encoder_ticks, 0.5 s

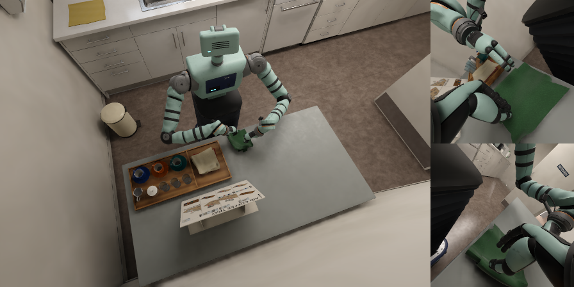R joints 54 43 -59 124 89 -74 14, 329 -9 906, 0 1 -100, 0 100 1, 25, tips 13 20 104, 18 58 105, 3 58 105. L joints 39 39 -35 112 102 -93 -5, 399 82 892, 0 0 -100, -1 100 0, 0, tips 12 -32 105, 18 -43 106, 3 -42 105. Torso joints 261. Base. Camera 838 -266 2066, -38 11 -92, 32 95 -2
2665,2535,1381,3462,3066,1203,2206,25,13,20,104,18,58,105,3,58,105,2493,2496,1651,3324,3214,990,1992,0,12,-32,105,18,-43,106,3,-42,105,261,0,0,2048

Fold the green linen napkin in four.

2665,2535,1381,3462,3066,1203,2205,25,12,20,105,18,57,105,3,58,106,2427,2511,1657,3337,3185,1016,1939,0,13,-42,102,17,-37,103,4,-39,104,261,0,0,2048
